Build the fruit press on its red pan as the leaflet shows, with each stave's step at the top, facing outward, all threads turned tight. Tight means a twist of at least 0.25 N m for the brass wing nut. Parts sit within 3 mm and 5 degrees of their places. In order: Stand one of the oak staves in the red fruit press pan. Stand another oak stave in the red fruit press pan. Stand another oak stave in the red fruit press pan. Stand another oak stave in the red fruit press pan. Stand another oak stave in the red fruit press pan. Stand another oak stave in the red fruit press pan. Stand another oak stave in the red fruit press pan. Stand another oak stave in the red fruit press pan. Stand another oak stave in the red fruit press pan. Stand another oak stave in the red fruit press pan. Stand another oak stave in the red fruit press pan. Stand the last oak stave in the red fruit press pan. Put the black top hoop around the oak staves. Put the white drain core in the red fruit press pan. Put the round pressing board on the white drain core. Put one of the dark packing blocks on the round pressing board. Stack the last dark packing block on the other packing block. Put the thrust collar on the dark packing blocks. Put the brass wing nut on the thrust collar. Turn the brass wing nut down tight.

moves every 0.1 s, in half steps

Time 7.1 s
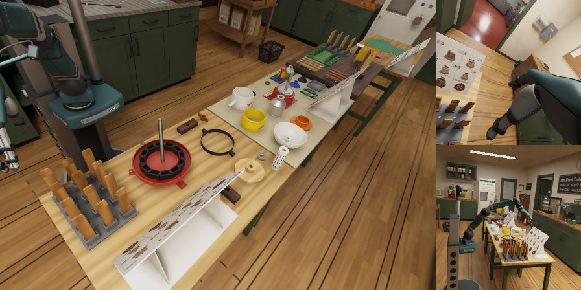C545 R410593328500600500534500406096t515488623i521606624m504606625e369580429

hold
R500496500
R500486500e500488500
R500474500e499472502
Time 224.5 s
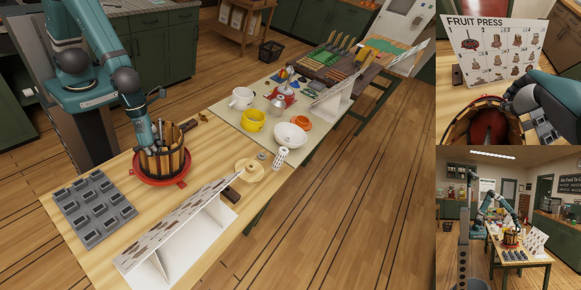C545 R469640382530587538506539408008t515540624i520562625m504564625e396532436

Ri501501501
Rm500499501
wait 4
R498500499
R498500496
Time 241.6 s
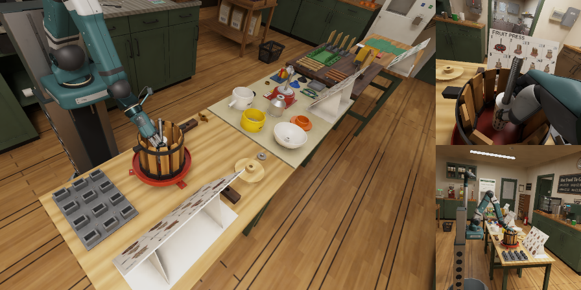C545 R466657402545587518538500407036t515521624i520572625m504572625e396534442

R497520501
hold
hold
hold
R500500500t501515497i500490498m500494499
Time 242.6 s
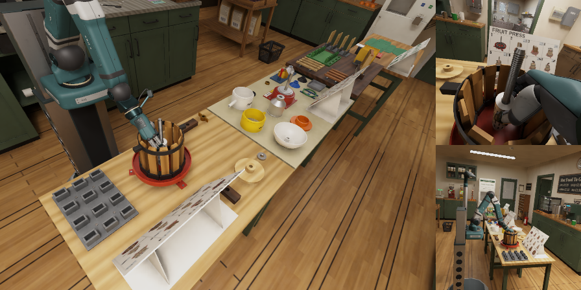C545 R466659402545587518537500407051t515513625i521579626m504580626e398535440

Rt500494500i500507500m500506500
Rt500499500i500502500
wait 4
R500474500
R501444498
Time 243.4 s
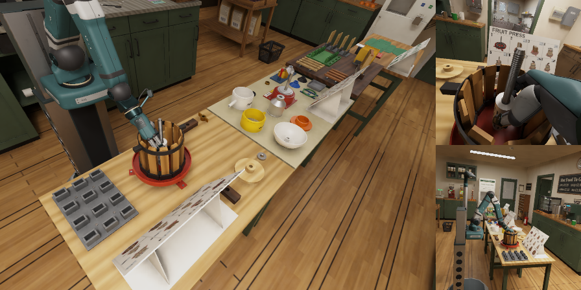C545 R466658402545587518537500407058t515510625i521583626m504583626e397535441

R500408500
R500384500
R504370500
R513372501500498500500
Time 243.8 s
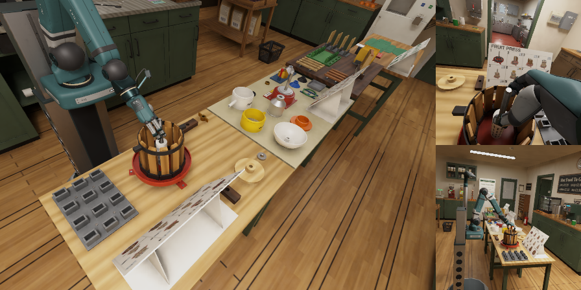C545 R466639402545587518537499407058t515510625i521583626m504583626e380528453

R549404503502492501500
R588446504502488501500
R613506504500486500500
R619548505500486500500
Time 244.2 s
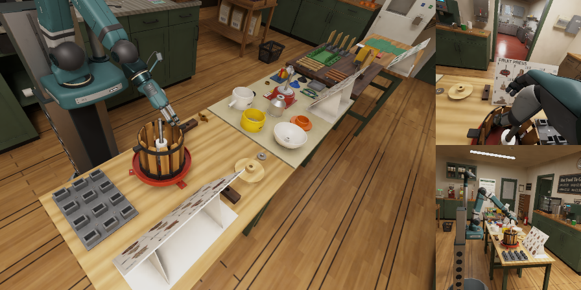C545 R481624403543588521544500410058t515510625i521583626m504583626e381528453

R618572507500486500500
R616578506499488497500
R615580508499490497500
R613578507499490497500
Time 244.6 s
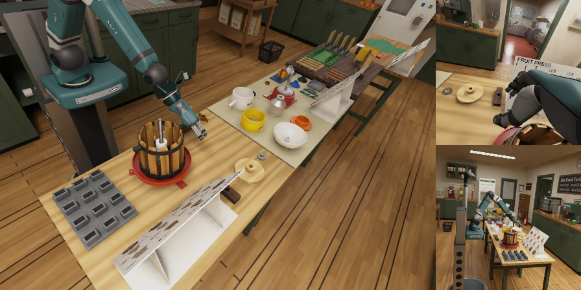C545 R505638404541588525552500414058t515510625i521583626m504583626e405537444

R614578505499490497500
R614578505499492497500
R614578505501492498500
R614578505501494498500
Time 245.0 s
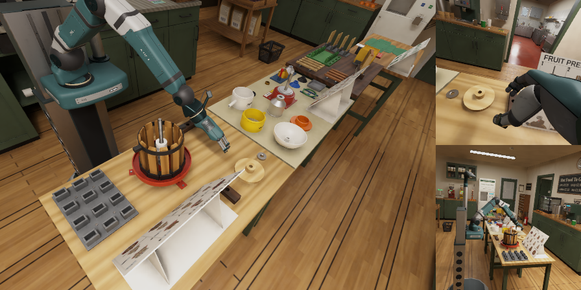C545 R528654405539588528557501418058t515510625i521583626m504583626e425554438

R613578504499494497500
R613580504499494497500
R611578503499494497500
R606574503499494497500
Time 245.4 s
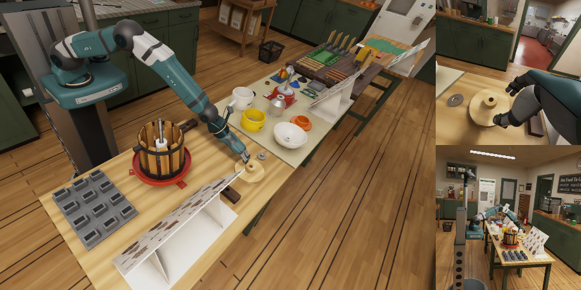C545 R551669406537588530561501421058t515510625i521583626m504583626e441578436

R584558502
R557542500
R529522498
R510510499499500497500
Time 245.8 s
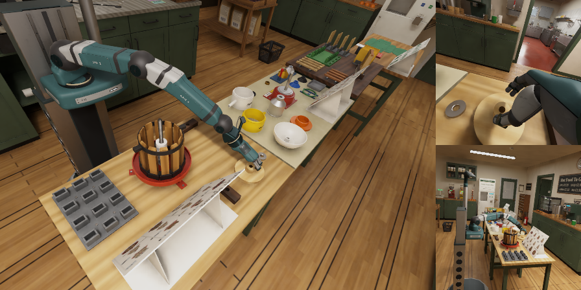C545 R564678407537588531563501422058t515510625i521583626m504583626e447598436

hold
hold
hold
R500524500
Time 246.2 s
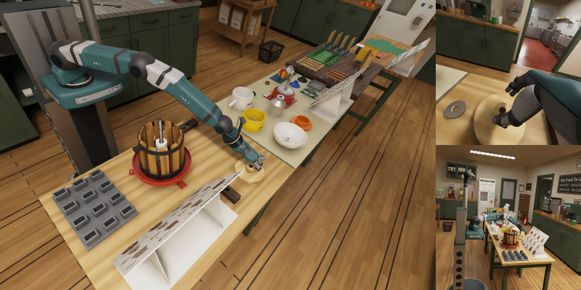C545 R564678407538587531563500422058t515510625i521583626m504583626e447599436

R502546501
R502558501
R502550501
R499530502
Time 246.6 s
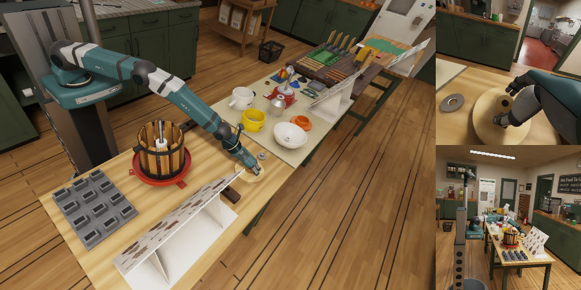C545 R565688407538587531563500422058t515510625i521583626m504583626e448607436

hold
hold
hold
Rt501505500i500496500m500495500
hold
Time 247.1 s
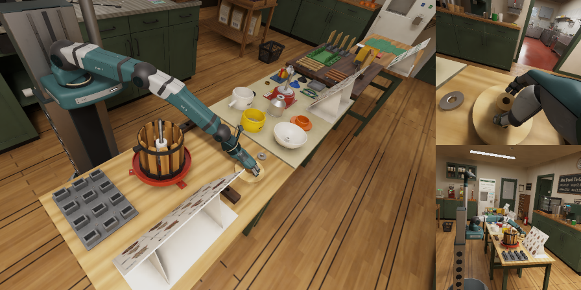C545 R565689407538587531563500422056t515511625i521583626m504582626e448608436

Ri500496500m500494500
Rt500504500i500495500m500494500
Rt500504500i500495500m500494500
Rt500504500i500494500m500494500
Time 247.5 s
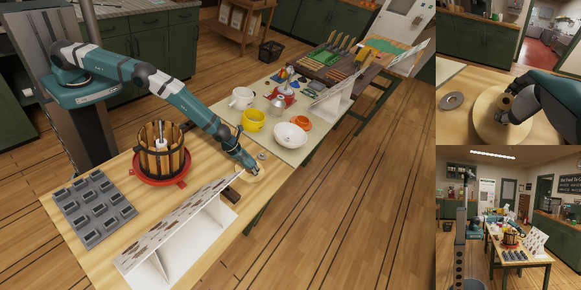C545 R565689407538587531563500422044t515517625i521576626m504574626e448608436

Rt500504500i500494500m500494500
Rt500505500i500494500m500500499
Rt499500500i500494500
Rt500510498i500493498m501495498
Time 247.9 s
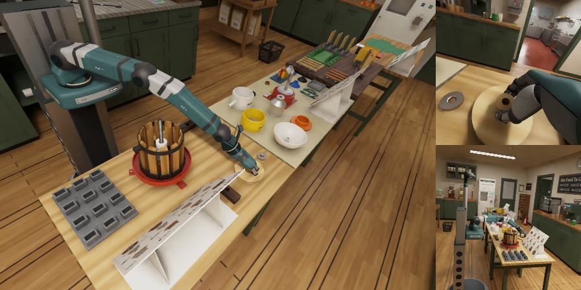C545 R565689407538587531563500422038t515519625i521571626m504573625e448608436

Rt501519495i500488496m501491498
Rt501514497i500492498m500494499
Rt501516497i500491498m500494499
Rt501519496i499489498m500493499
Rt501520495i499488497m500492498
hold
Rt502520495
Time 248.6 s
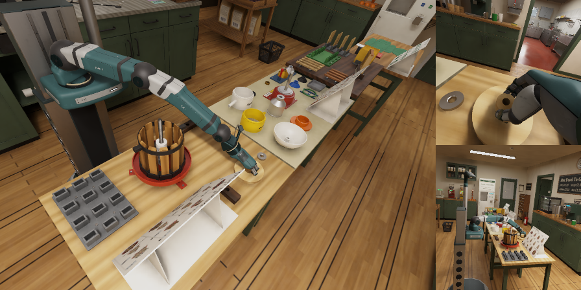C545 R565689407538587531563500422035t515521624i521570625m504570625e448608436

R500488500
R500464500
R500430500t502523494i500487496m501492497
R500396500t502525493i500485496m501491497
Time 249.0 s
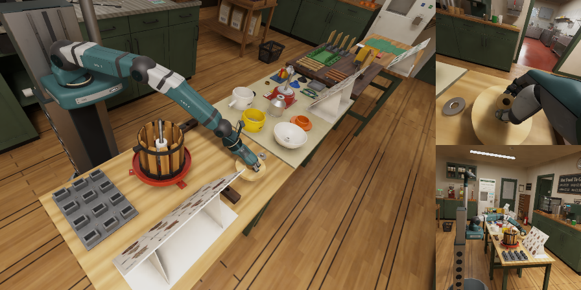C545 R565680407538587531563500422034t516521624i521569625m504570625e447602436

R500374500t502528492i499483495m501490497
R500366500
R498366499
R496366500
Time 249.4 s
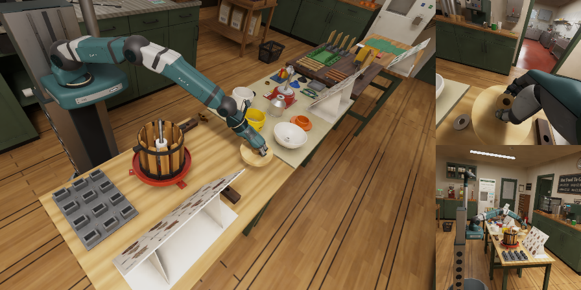C545 R565653407538587531563500422034t515521624i521569625m504570625e444586437

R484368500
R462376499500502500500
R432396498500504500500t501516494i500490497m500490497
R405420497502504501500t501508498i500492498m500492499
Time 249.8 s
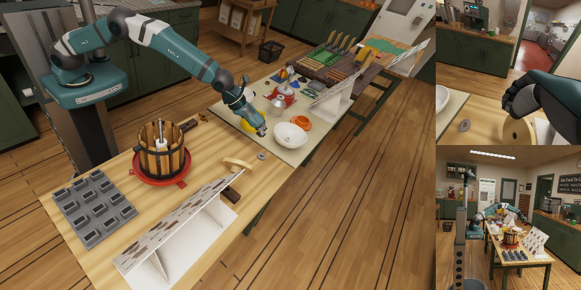C545 R557632406539587530562499421000t517545618i520555621m505560622e435566439

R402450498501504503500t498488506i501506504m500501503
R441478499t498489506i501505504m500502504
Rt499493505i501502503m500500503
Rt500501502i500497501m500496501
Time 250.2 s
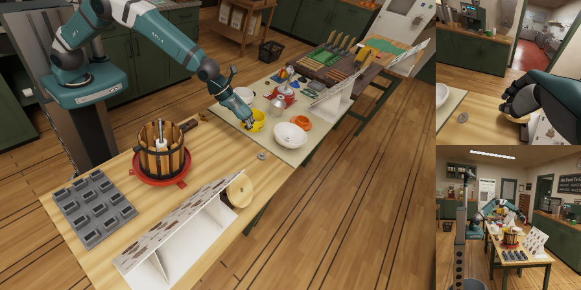C545 R545625406539587529560500420008t515535625i521559626m504558626e425553441

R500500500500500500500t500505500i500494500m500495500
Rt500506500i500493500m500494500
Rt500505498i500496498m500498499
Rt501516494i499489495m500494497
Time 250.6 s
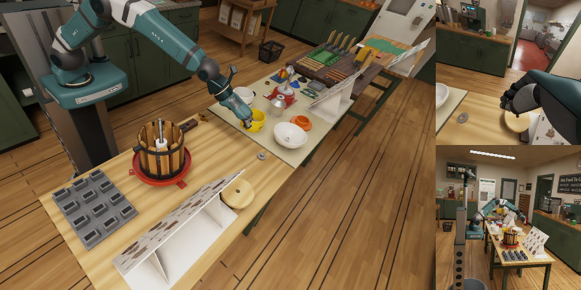C545 R544625406540587529560500420000t515541624i521552626m504552626e425553441

Rt503526489i498483492m500491496
B505500500
Rt502514495i498489496m500496498 B518500500
Rt501504498i498495498m500499499 B534500500
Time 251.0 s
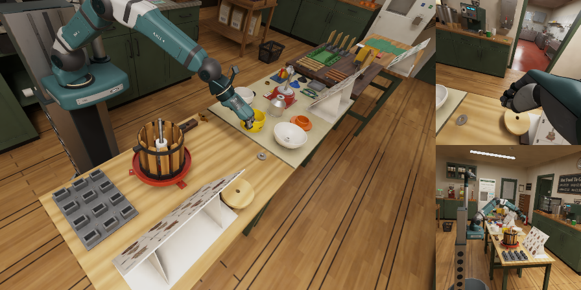C545 R546624405540587529560499420000t514546623i522551625m504549625e427553439

Rt501499499i499499499m500501500 B542500500
Rt501500499i500498499 B539500500
B526500500
Ri500498500
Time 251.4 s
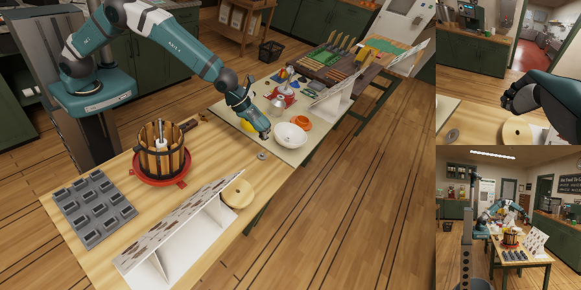C545 R559625394539587529560500420000t514543623i522552625m504551625e439553429

hold
Rm501499500
hold
Rm500499500
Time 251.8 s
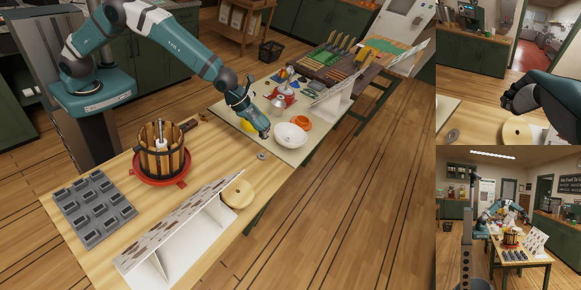C545 R558625394539587529560500420000t514543623i522552626m504550625e439553429

hold
hold
R500518491495496504500t500499500i500501500m500502500
R501540478491490508500t500486502i501513502m500512502
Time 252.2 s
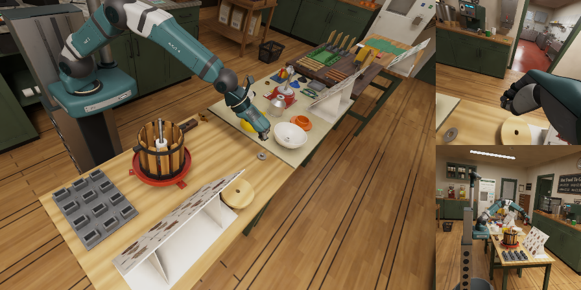C545 R558627393537588528561499421000t514542623i522553626m504551625e439554429

R502570464483484513500t500473502i501529501m499530502
R502588455479480516500t500467501i500533500m500531501
R501602450476476518500t500475499i499520499m501521499
R501608445476474518500i499511498m501512498
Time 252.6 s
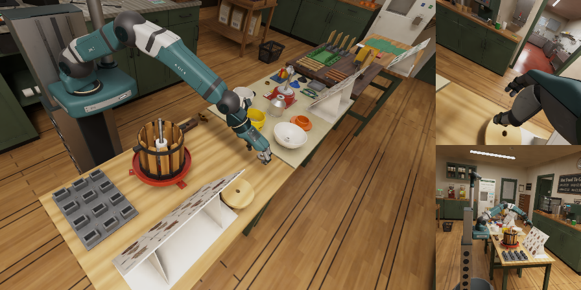C545 R558646384522596519573496432060t514509625i522585627m504583626e446564424

R501610445476474518500
R500608447478472519500t501498500i499502499
R499606449478472519500
R499602453481474517500
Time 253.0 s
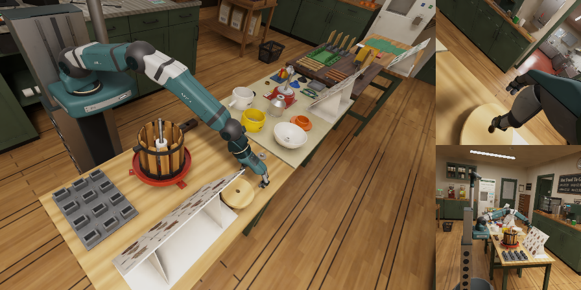C545 R557668373506600506585498448068t515505624i521587625m504588625e453582417

R498582462486480513500
R499556474489486507500
R499528486494492503500
hold
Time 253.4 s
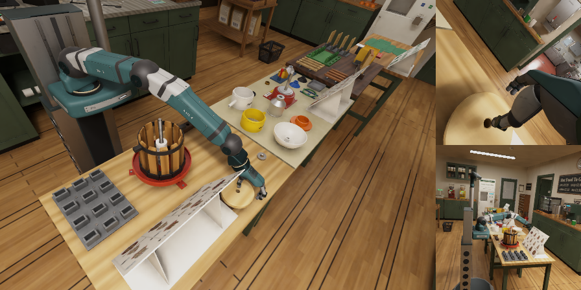C545 R557679368500600500590500456068t515505624i521587625m504588625e455594414

hold
R500498500500500500500
hold
hold
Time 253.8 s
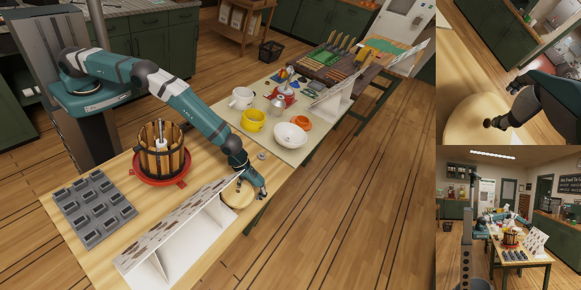C545 R557678368500600500590500456068t515505624i521587625m504588625e455595414

R503516506494490503500
R506530510488480505500
R507536511488480505500
R505528507491486504500
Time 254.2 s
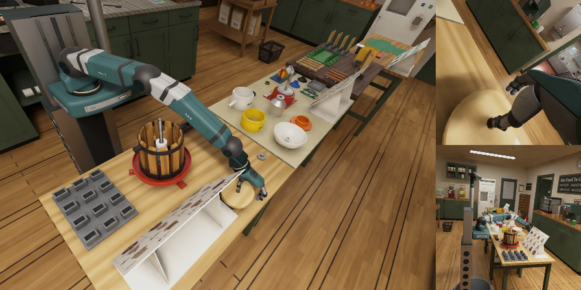C545 R558684370497600493594500466068t515505624i521587625m504588625e456598415

R502524505495492502500
R501520503
R500518500
R500516500
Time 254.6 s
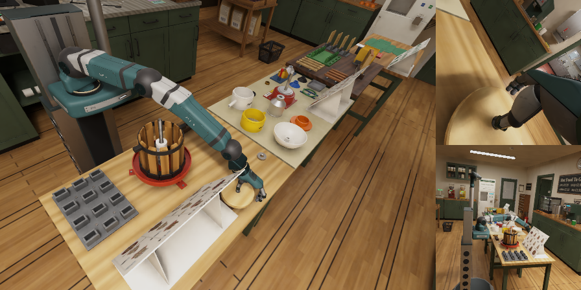C545 R558688370497600491595500469068t515505624i521587625m504588625e457602415

R498510499
R500504500
hold
R500500500
Rt501500500
hold
Rt501506500i500495500m500495500
hold
